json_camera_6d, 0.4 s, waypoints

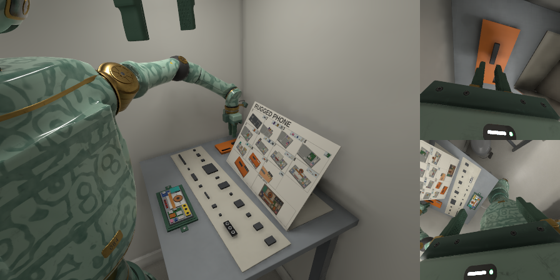R -52 -138 258, 8 86 50, -33 50 -80, 110. L 114 -31 1104, 7 87 49, 40 43 -81, 22. Base. Camera 603, -8 -86 -50
{"right": {"position": [-0.052, -0.138, 0.258], "rotation": [0.941, 0.098, -0.323, -0.328, 0.497, -0.804], "gripper": 0.110}, "left": {"position": [0.114, -0.031, 1.104], "rotation": [0.916, -0.254, 0.311, 0.395, 0.429, -0.812], "gripper": 0.022}, "base": [0.000, 0.000, 0.000]}

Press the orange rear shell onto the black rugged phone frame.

{"right": {"position": [-0.052, -0.138, 0.258], "rotation": [0.941, 0.098, -0.323, -0.328, 0.497, -0.803], "gripper": 0.110}, "left": {"position": [0.123, 0.008, 1.121], "rotation": [0.919, -0.250, 0.304, 0.387, 0.431, -0.815], "gripper": 0.022}, "base": [0.000, 0.000, 0.000]}
